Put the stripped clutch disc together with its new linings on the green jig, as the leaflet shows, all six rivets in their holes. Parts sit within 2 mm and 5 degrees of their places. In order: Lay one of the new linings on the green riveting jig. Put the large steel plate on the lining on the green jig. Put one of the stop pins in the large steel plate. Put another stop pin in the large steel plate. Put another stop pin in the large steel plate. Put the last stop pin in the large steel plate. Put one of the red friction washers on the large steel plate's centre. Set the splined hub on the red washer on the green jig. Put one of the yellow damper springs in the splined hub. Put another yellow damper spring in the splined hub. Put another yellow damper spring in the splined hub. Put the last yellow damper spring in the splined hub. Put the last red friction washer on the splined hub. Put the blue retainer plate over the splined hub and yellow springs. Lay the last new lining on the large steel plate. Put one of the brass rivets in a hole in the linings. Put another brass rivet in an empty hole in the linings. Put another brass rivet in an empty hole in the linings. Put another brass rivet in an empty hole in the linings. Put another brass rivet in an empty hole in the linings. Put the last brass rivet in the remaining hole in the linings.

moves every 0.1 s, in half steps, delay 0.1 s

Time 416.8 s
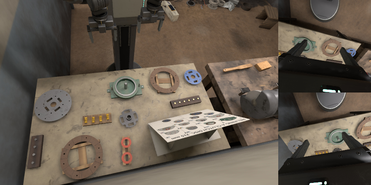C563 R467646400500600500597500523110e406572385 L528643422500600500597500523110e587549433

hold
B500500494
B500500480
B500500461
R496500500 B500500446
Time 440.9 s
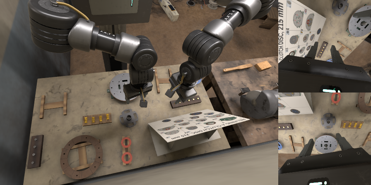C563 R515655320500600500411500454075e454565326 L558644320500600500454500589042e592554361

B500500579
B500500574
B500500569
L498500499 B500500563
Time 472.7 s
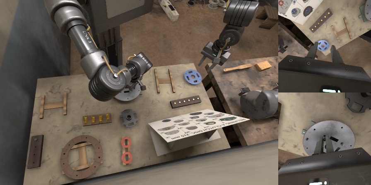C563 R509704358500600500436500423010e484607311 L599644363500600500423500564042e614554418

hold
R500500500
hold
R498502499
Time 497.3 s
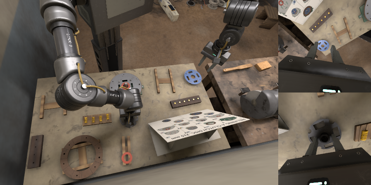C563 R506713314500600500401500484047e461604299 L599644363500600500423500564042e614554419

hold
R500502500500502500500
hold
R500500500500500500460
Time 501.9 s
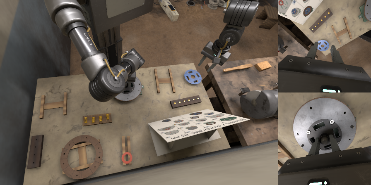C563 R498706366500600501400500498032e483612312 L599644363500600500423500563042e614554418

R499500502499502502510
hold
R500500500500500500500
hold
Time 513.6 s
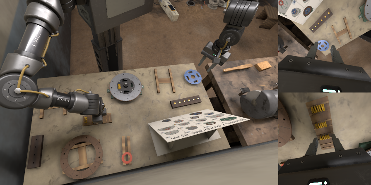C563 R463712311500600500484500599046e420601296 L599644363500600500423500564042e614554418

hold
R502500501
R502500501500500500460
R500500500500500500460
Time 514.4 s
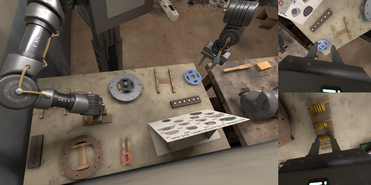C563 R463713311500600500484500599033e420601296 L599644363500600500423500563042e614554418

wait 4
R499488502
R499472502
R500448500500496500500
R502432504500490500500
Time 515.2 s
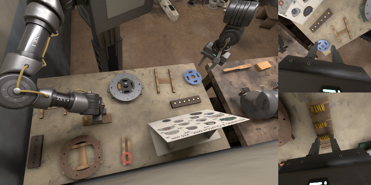C563 R463710311500600500484500599033e419600296 L599644363500600500423500563042e614554418

R512428514500472500500e507452492
R525436529500454500500
R536452542500444500500
R542468550500442500500
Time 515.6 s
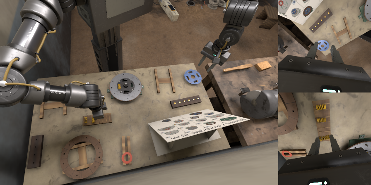C563 R466697313501600500466500594033e420591295 L599644363500600500423500563042e614554418

R545482554501442503500
R545488557501442503500
R546494555500442500500e583504500
R547496558501442498500e585506506
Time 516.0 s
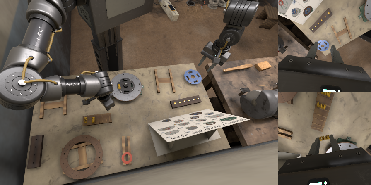C563 R474692324500600500432500573033e433590293 L599644363500600500423500563042e614554418

R545498557501444498500e585504509
R545500557500444500500
R546500555500442500500
R547500558500444500500
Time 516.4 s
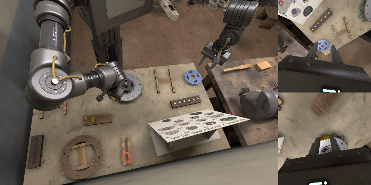C563 R484691336500600500408500540033e451591295 L599644363500600500423500563042e614554419

R547502558500444500500
R547506558500444500500
R547518558500450500500
R545532554500460500500
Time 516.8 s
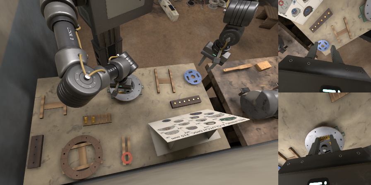C563 R493692347500600500400500500033e469593300 L599644363500600500423500564042e614554419

R530542539500476500500
R517542519
R504532505e502524508
R499518502501500498500e497508501
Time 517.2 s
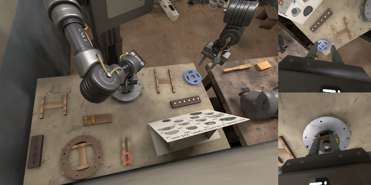C563 R500700355500600500402499481033e479601306 L599644363500600500423500563042e614554419

R498508499
hold
R502502501
R502502501
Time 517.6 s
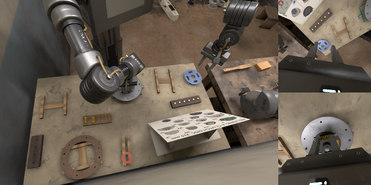C563 R500702355500600500402500481033e479603306 L599644363500600500423500563042e614554418

hold
hold
hold
R500502500
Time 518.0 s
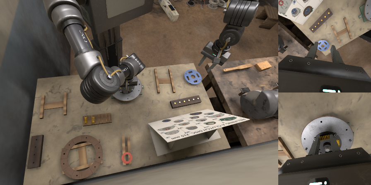C563 R500703355500600500402500481033e479603307 L599644363500600500423500564042e614554418

R499504502
R499506502
R500508500
R500508500
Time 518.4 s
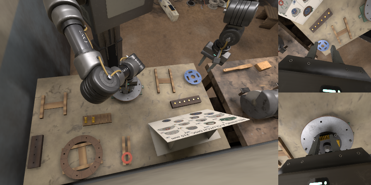C563 R500703356500600500402500481033e479604307 L599644363500600500423500563042e614554418

R500508500
R500506500
R500508500
R497508501
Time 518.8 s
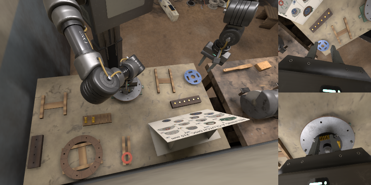C563 R500705356500600500402500481033e479605307 L599644363500600500423500563042e614554418

R497508501
R500506500
hold
hold
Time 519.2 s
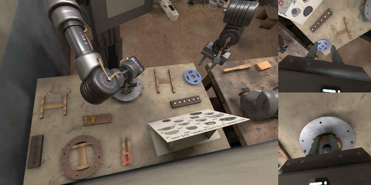C563 R500706356500600500402500481033e478606307 L599644363500600500423500563042e614554418

hold
R500500500500500500510
R500500500500500500507
hold
hold
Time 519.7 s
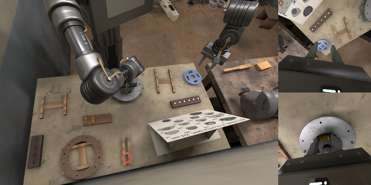C563 R500706356500600500402500481043e478606307 L599644363500600500423500563042e614554418

R498486499
R497462498
R484446484500492500500
R463446464500478500500
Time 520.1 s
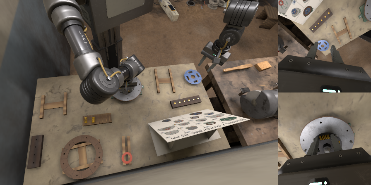C563 R500703355500600500402500481040e478604306 L599644363500600500423500563042e614554418

R447462448500464500506
R441480442500452500500
R442496445500446500500
R444502446500444500500
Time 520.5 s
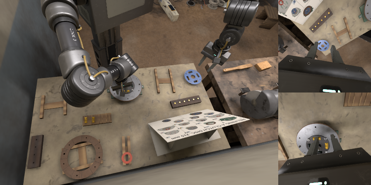C563 R491695346500600500408500460040e466596299 L599644363500600500423500563042e614554419

R445504444500444500500e400500480
R446502445500442500500e395500482
R444504446500442500500e399498489
R442504445500442500500
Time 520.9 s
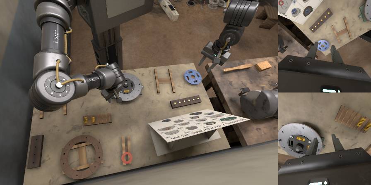C563 R480696335500600500431500427046e446595294 L599644363500600500423500563042e614554419

R443504443500442500500
R446506445500442500500e406498505
R446508445500442500500e405506511
R444512446500442500500
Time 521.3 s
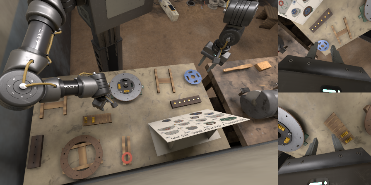C563 R468697324500600500465500406046e426593294 L599644363500600500423500564042e614554419

R444518446500444500500
R445524447500446500500
R454532456500458500500
R469538470498474499500
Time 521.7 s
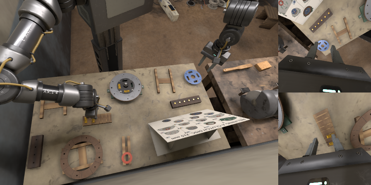C563 R457700313500600500504500400046e411594297 L599644363500600500423500563042e614554418

R486532485498488499500
R497516494
R500504500
hold
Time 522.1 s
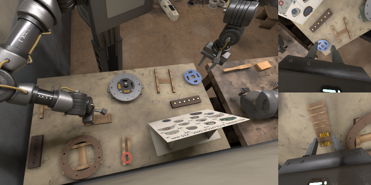C563 R453706309500600500516500401046e407596298 L599644363500600500423500563042e614554418

hold
R499512502
R499524502
R499528502
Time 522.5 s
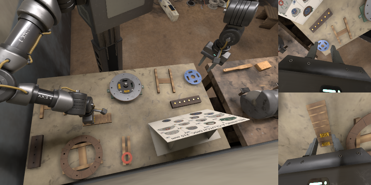C563 R453707309500600500516500401046e407597298 L599644363500600500423500563042e614554418

R499524502
R500516500
R500510500
R500506500
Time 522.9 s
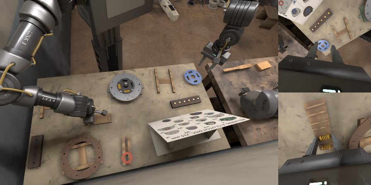C563 R453712309500600500516500401046e408600298 L599644363500600500423500564042e614554418

hold
hold
R500498500500500500460
R500498500500500500460
R500500500500500500460
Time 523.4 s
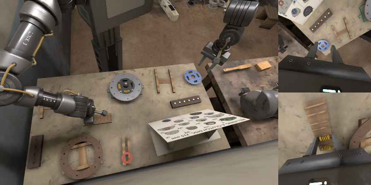C563 R453713309500600500516500401046e409600299 L599644363500600500423500564042e614554418

R500500500500500500460
hold
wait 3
R500488500
R500474500
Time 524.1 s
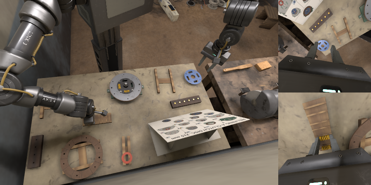C563 R453713309500600500516500401033e409600299 L599644363500600500423500563042e614554418

R500452500
R503436506e491456495
R521424524e511454490
R542422546
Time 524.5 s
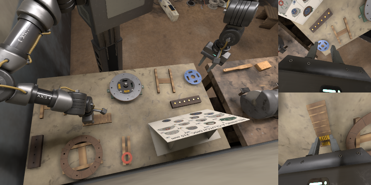C563 R453704309501600500516500401033e406595298 L599644363500600500423500563042e614554418

R565440566501498503500
R579466582
R586486590
R588496594500498500500
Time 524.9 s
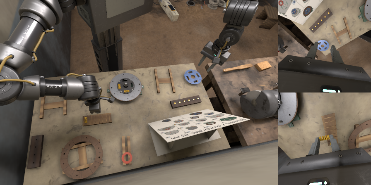C563 R464692321500600500517500401033e420590294 L599644363500600500423500563042e614554418

R588498594e663520508
R587500593e666516522
R585500592e659514534
R587500593500498500500e654516547
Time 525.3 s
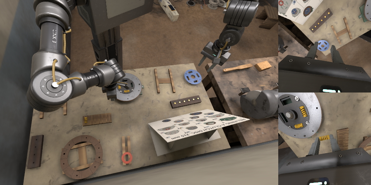C563 R482691340500600500518500402033e452594295 L599644363500600500423500564042e614554418

R587500593e647514559
R583504591e631516566
R573520580e604526564
R561536566
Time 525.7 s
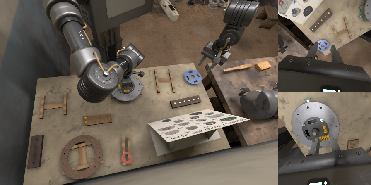C563 R500692358500600500519500402033e481597307 L599644363500600500423500564042e614554418

R537544540
R518542517
R502530504
R500516500
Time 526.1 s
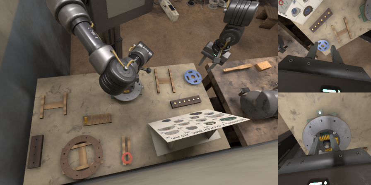C563 R508700368499600500519500402033e492605316 L599644363500600500423500563042e614554419

R498506499
R500504500
hold
R500502500
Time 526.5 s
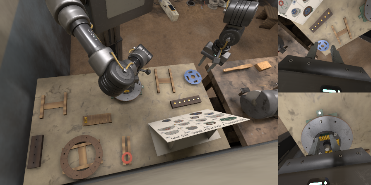C563 R508702368500600500519500402033e491607316 L599644363500600500423500564042e614554419

R500502500
hold
hold
hold
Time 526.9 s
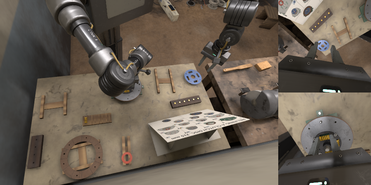C563 R508703368500600500519500402033e491608316 L599644363500600500423500563042e614554419

R500500500
R500504500
R500508500
R499508502
R499506502
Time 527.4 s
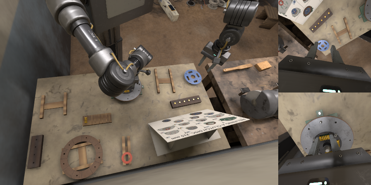C563 R508704368500600500518500402033e491608316 L599644363500600500423500563042e614554419

R500506500
R500508500
R500508500
R498508499
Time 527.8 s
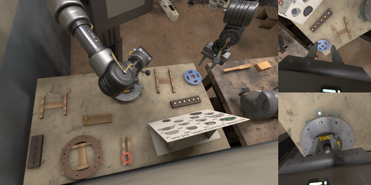C563 R508705368500600500519500402033e491610316 L599644363500600500423500563042e614554419

R498508499
R500506500
hold
hold
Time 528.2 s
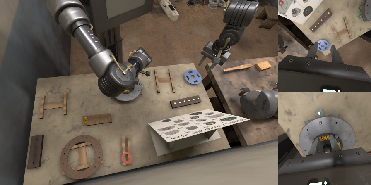C563 R508706368500600500519500402033e490611316 L599644363500600500423500563042e614554419

R500500500500500500510
R500500500500500500507
hold
hold
R498496499
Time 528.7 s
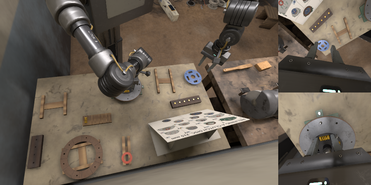C563 R508706368500600500518500402040e490611316 L599644363500600500423500564042e614554419

R497476498
R491452492
R468442472
R443450448500500500506
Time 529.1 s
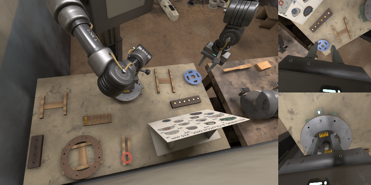C563 R507700367500600500519500402040e490607315 L599644363500600500423500564042e614554419

R418472426
R405492416e377480432
R401502411e355486435
R403504412500502500500e343486447
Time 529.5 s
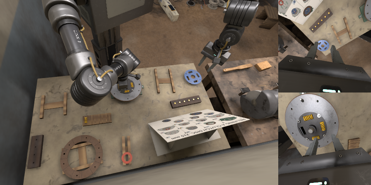C563 R491695352500600500519500402046e473600303 L599644363500600500423500563042e614554419

R402504414e336480459
R402504414
R402504414
R403506412500502500500
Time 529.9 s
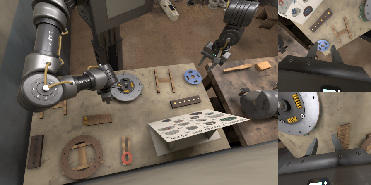C563 R471696334500600500518500402046e440597294 L599644363500600500423500563042e614554419

R401508411
R405514413
R414522421500500500500
R428530434
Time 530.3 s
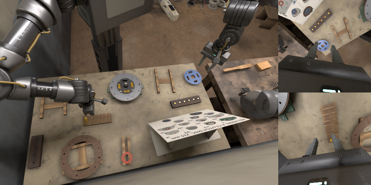C563 R451698316500600500517500401046e407593298 L599644363500600500423500564042e614554419

R452538455
R473538475
R490526489
hold
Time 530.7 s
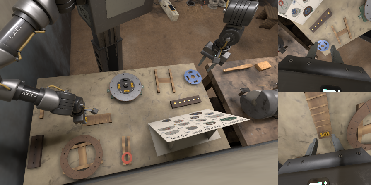C563 R442706308500600500517500401046e396595302 L599644363500600500423500563042e614554419

hold
hold
hold
hold
